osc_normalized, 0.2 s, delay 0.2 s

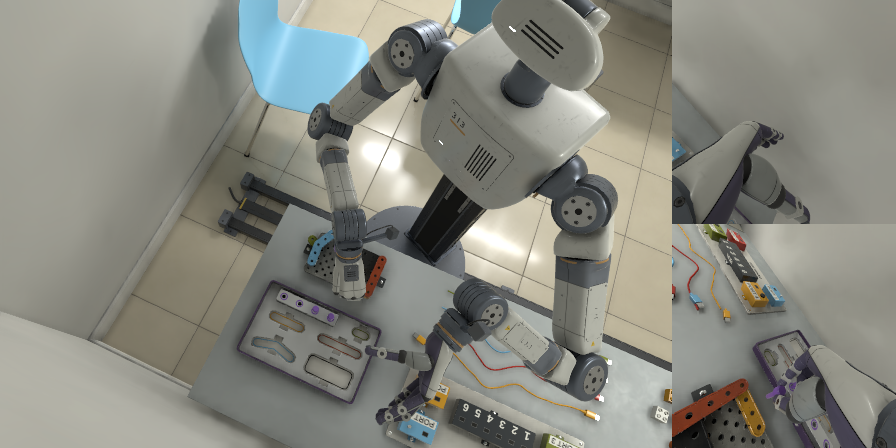R 413 25 96, 0 0 -100, 57 82 0, 3, tips 14 34 124, 17 58 126, 6 45 64, -10 42 56, -22 41 51. L 568 214 441, 83 -53 -19, -45 -82 35, 96, tips 15 12 123, 21 -106 124, 4 -106 125, -13 -107 122, -28 -104 102. Base. Camera 695 161 1312, -28 -23 -93, -76 65 7

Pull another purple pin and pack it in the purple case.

[0.223, -0.132, -0.013, 0.000, 0.000, 0.000, 1.00, 0.000, 0.000, 0.000, 0.000, 0.000, 0.000, 0.000, 0.000, 0.000, 0.000, 0.000, 0.000, 0.000, 0.000, 0.000, 0.000, 0.000, 0.000, 0.000, 0.000, 0.000, -1.00, 0.000, 0.000, 0.000, 0.000, 0.000, 0.000, 0.000, 0.000, 0.000, 0.000, 0.000, 0.000, 0.000, 0.000, 0.000, 0.000, 0.000, 0.000]
